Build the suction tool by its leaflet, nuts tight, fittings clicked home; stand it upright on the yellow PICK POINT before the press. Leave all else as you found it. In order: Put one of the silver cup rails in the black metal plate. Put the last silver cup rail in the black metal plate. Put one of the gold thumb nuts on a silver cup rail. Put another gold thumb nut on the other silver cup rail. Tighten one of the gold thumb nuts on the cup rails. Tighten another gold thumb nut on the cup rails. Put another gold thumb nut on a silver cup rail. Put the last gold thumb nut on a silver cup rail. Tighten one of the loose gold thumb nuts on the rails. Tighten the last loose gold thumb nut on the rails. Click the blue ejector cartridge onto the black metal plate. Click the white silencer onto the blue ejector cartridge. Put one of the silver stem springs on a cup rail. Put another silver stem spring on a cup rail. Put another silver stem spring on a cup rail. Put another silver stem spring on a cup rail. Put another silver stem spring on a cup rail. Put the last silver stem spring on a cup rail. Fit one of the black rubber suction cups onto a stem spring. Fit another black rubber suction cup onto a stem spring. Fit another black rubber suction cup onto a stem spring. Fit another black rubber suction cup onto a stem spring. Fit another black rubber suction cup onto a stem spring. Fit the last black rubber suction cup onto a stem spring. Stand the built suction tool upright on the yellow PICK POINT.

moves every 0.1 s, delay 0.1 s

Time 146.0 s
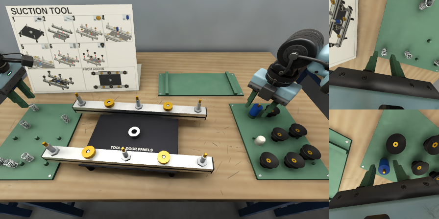C550 R574594331499600500567500426046e624538271 L384591340500600500506500400033e366540264 E500550

R500500500500500500460
hold
hold
hold
R500489500e500492500
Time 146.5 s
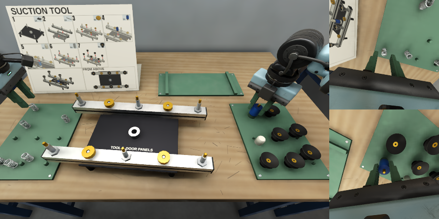C550 R574595331499600500567500426026e624538271 L384591340500600500506500400033e366540264 E500550

R499476500
R496462499
R491455498
R481453495
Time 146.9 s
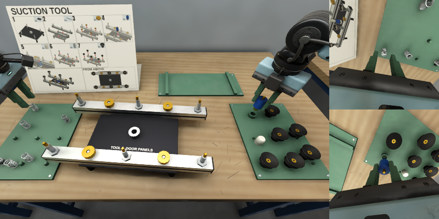C550 R572580331499600500567500426026e623532272 L384591340500600500506500400033e366540264 E500550

R471458493
R460468490e481481516
R454478488
R450487487
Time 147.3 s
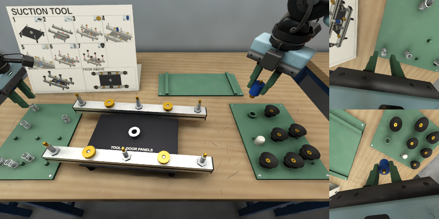C550 R559567327500600500567500426026e618527276 L384592340500600500506500400033e366541264 E500550

R448495487
R446498487
R447500487
R447500487e464492518
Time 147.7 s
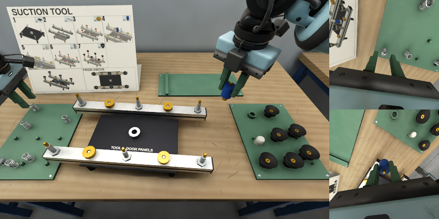C550 R536565322500600500567500426026e606524285 L384592340500600500506500400033e366541264 E500550

R447500487e461491517 Le499499499
R447500487
R447499487
R447502486
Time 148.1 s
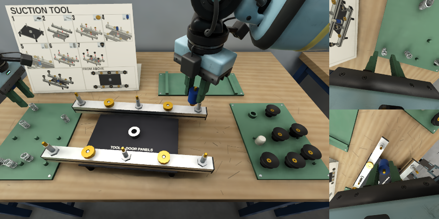C550 R513564315500600500567500426026e590519293 L384591340500600500506500400033e366539264 E500550

R447502487
R448504487
R449508487500500500500
R454517488
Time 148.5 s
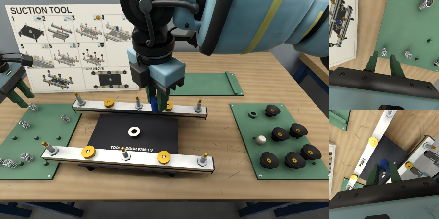C550 R490565309500600500567499426026e570518297 L384591340500600500506500400033e366539264 E500550

R462523491
R477524495
R490520497
R498512499
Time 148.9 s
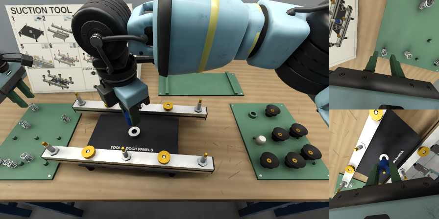C550 R477574306501600499567499426026e554522298 L384591340500600500506500400033e366539264 E500550

hold
R500500500
hold
R500501500
R500505500
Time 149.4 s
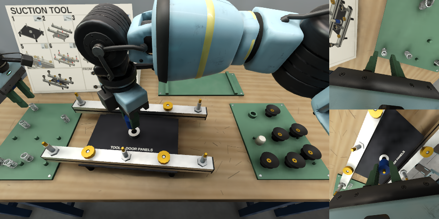C550 R476577306500600499567499426026e554524298 L384591340500600500506500400033e366539264 E500550

R500510500
R500511500
R500510500
R500508500
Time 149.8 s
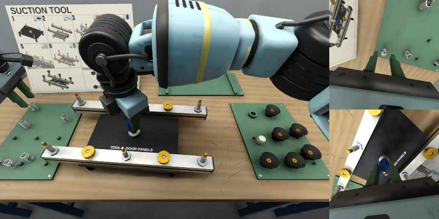C550 R476580306500600499567499426026e554526298 L384591340500600500506500400033e366539264 E500550

R500507500
R500505500
hold
hold
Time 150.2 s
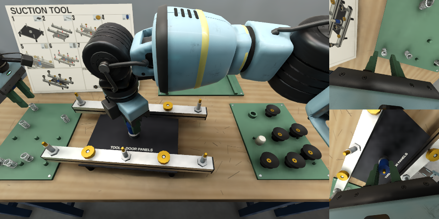C550 R476583306500600499567499426026e554527299 L384591340500600500506500400033e366539264 E500550

hold
R500504500
R500508500
R500512500
R500515500
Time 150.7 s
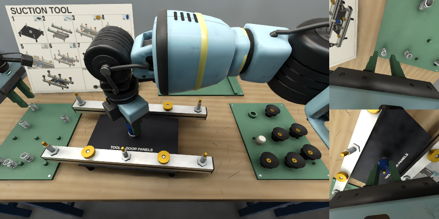C550 R476584306500600500567499426026e554528299 L384591340500600500506500400033e366539264 E500550

R500516500
R500514500
R500509500
R500504500
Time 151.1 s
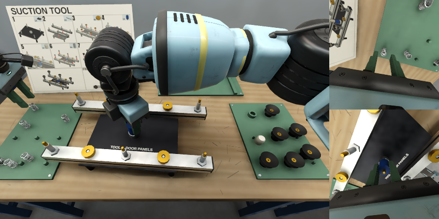C550 R476585306500600500567500426026e554528299 L384591340500600500506500400033e366539264 E500550

R500501500
R500499500
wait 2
R500499500499500500516
hold
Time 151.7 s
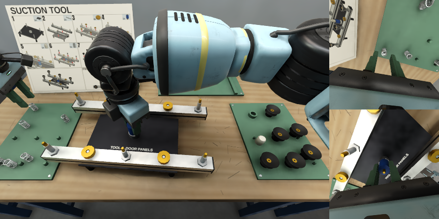C550 R476584306500600500567500426026e554528299 L384591340500600500506500400033e366539264 E500550

hold
hold
R499494500500499500495
R499484500500498500500
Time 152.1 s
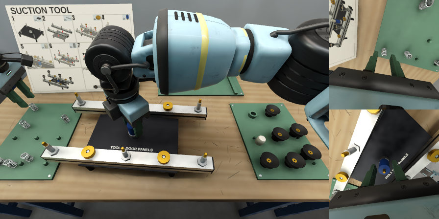C550 R476584306500600499567499426042e554528299 L384591340500600500506500400033e366539264 E500550

R501474500500494500500
R504468499500488500500
R514471500500484500500
R529483499500482499500
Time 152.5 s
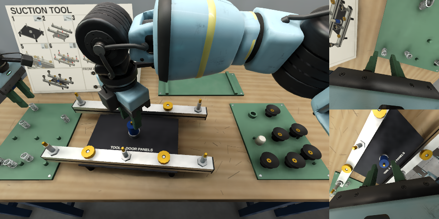C550 R477574306500600499574499433037e555523298 L384591340500600500506500400033e366539264 E500550

R540493500500481500500
R545498500500481500500e544500498
R546500499500481500500e545501496
R546500499499481500500
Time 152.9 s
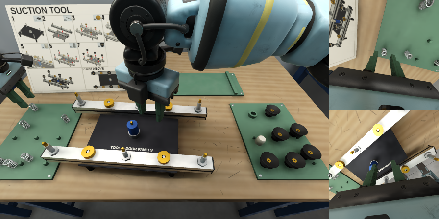C550 R492569306500600500590500456037e569522298 L384591340500600500506500400033e366539264 E500550

R546501499499481499500
R546500499500481499500
R547500499500481500500
R547500500500482500500
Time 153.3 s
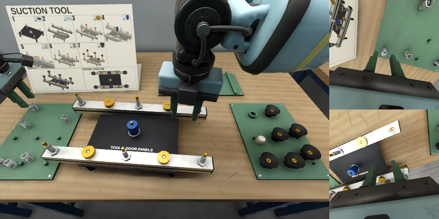C550 R512570306500600500599499483037e589524294 L384591340500600500506500400033e366539264 E500550

R546500500500482499500
R546500499499481499500
R546500499499481500500
R546500499500481500500
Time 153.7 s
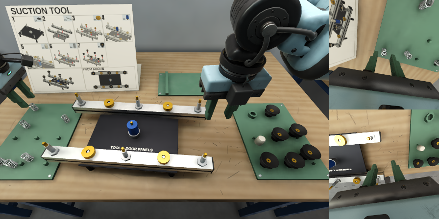C550 R532570306500600499599500511037e607527286 L384591340500600500506500400033e366539264 E500550

R546500499500481500500e535503471
R546500500500481500500
R546500500500481499500
R545501499500481499500
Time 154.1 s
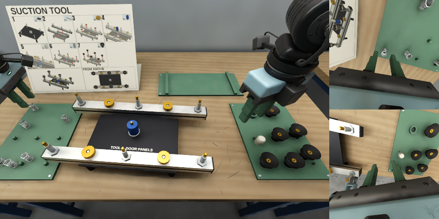C550 R555570305500600499591500542037e625531270 L384591340500600500506500400033e366539264 E500550

R538509499500481500500
R525522500500481500500
R513532500500481499500
R504538500500482499500
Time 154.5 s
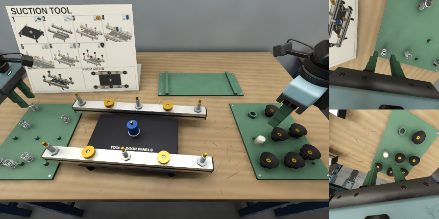C550 R568574305500600499578501563037e631534262 L384591340500600500506500400033e366539264 E500550

R501535501500485500500
R500526500500489500500
R500516500500494500500e502502498
hold
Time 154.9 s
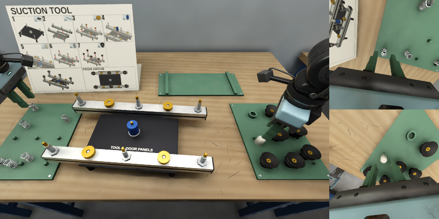C550 R570588305500600499561501579037e632540260 L384591340500600500506500400033e366539264 E500550

hold
R500500500
hold
R500505500
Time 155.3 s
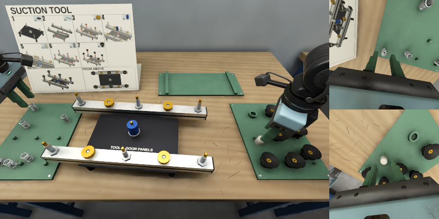C550 R570590305500600499560500580037e632539260 L384591340500600500506500400033e366539264 E500550

R499514500
R499520499
R500519500
R500513500
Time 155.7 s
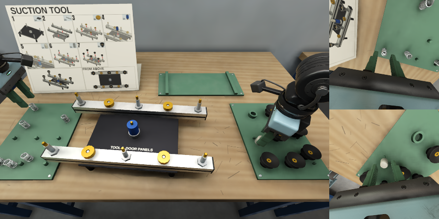C550 R569597305500600499560501580037e632542260 L384591340500600500506500400033e366539264 E500550

R500506500
hold
hold
R500500500500500500463
hold
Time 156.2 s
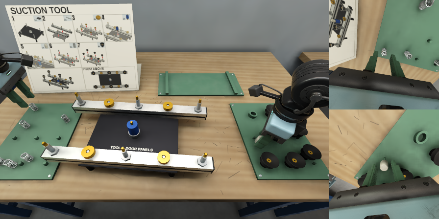C550 R569598305500600499560501580037e632542260 L384591340500600500506500400033e366539264 E500550

hold
hold
hold
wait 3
R500489500
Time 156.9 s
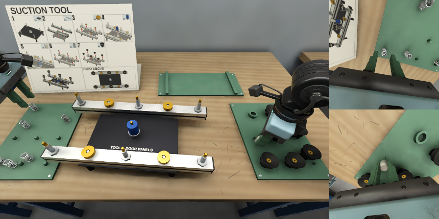C550 R569598305500600499560501580021e632542260 L384591340500600500506500400033e366539264 E500550

R499477500
R495464500
R490458500
R479457501500500500500e489482517
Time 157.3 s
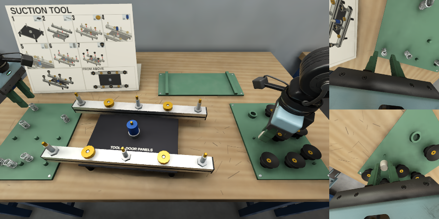C550 R569589305500600499560500580021e632540260 L384591340500600500506500400033e366539264 E500550

R468462501e482482525
R458471501e474485532
R452481501e468489535
R448489501e463489535
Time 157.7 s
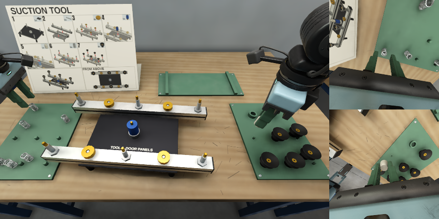C550 R556573305500600499560500580021e624532271 L384591340500600500506500400033e366539264 E500550

R447496501
R447499501
R447501501
R447500501
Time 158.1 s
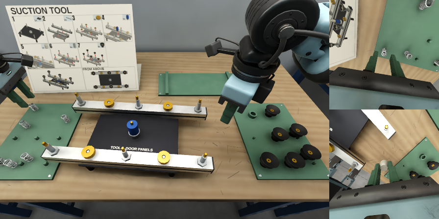C550 R530570306501600499560500580021e602529288 L384591340500600500506500400033e366539264 E500550

R447500500
R447500500
R447501501e451494514
R447500501e451492510
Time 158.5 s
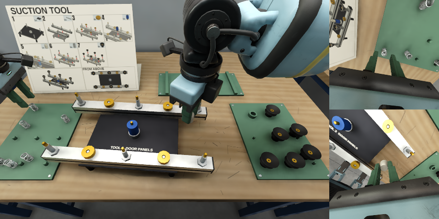C550 R510570306501600499560500580021e586528295 L384591340500600500506500400033e366539264 E500550

R448500501
R450500501
R454500501
R465500501
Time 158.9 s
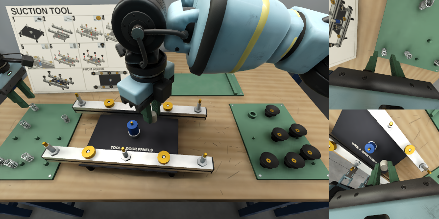C550 R485571306501600499560500580021e559526299 L384591340500600500506500400033e366539264 E500550

R476500500
R488500500
hold
hold
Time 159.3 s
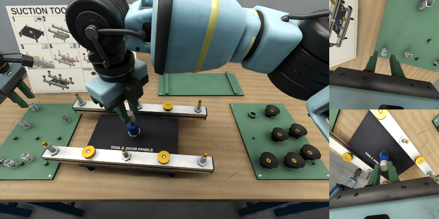C550 R476571306501600499560500580021e553525298 L384591340500600500506500400033e366539264 E500550

hold
R501504500
R501509500
R501511500
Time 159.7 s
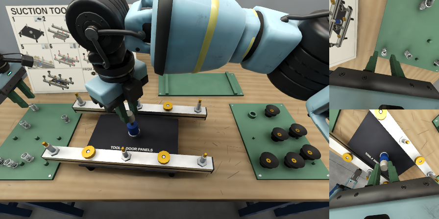C550 R476571306500600499560500580021e553526298 L384591340500600500506500400033e366539264 E500550

R500509500
hold
hold
hold
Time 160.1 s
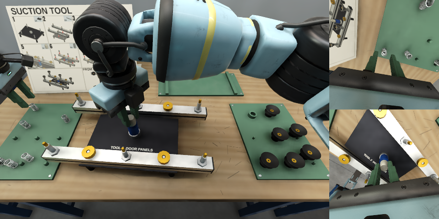C550 R476575306500600499560501580021e554528299 L384591340500600500506500400033e366539264 E500550

R500504500
R500508500
R500510500
R500512500
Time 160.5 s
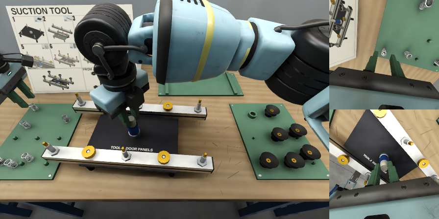C550 R476576306500600499560500580021e554528299 L384591340500600500506500400033e366539264 E500550

hold
hold
R501507500
R501503500
R501501500
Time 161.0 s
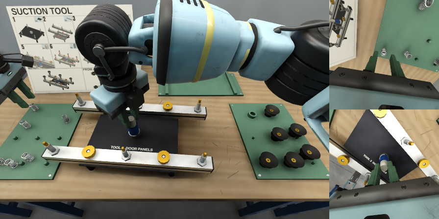C550 R476576306500600499560500580021e554529299 L384591340500600500506500400033e366539264 E500550

R501500500
R501499500
hold
hold
R500499500500500500515 L500508500
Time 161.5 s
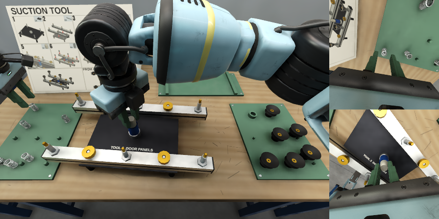C550 R476576306500600499560501580021e554529299 L384591340500600500506500400033e366539264 E500550

R501497500500500500539 L501515500
R502489500 L501517500
R507482500 L500514500500500500467
R522485501
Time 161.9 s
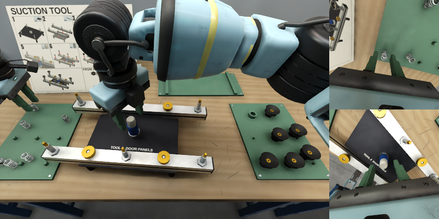C550 R477573306500600499560501580058e554528299 L384597340500600500506500400030e366541264 E500550

R538491502 L500502499
R549496502
R552499502
R552500503
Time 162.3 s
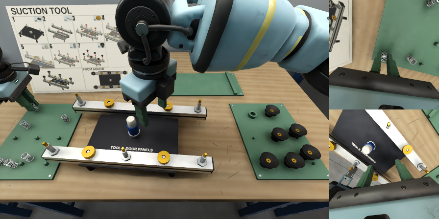C550 R494570307500600500560500580060e568526299 L384598340500600500506500400015e366542264 E500550

R553500503
R553500502
R553500502
R552500502
